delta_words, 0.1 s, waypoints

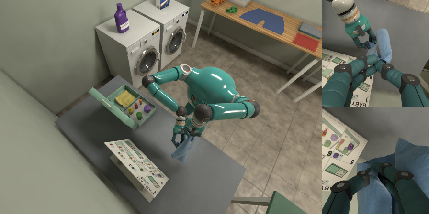R 164 987 286, -3 61 -79, 97 21 12, 0, tips 0 -8 146, 12 1 147, -12 5 148. L 195 756 288, 1 100 0, 88 0 -47, 0, tips 0 7 145, 12 -4 146, -12 -5 147. Base. Camera 1967, 4 86 51, 100 -5 0

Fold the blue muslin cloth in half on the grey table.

R up 40 away 70 tipaway 8 ccw 6 tipleft 2 open 1t500514494i500490495m500487494 L right 40 up 20 away 30 tipnear 1 cw 18 tipright 2t500489494i500509496m500510495 B500500500
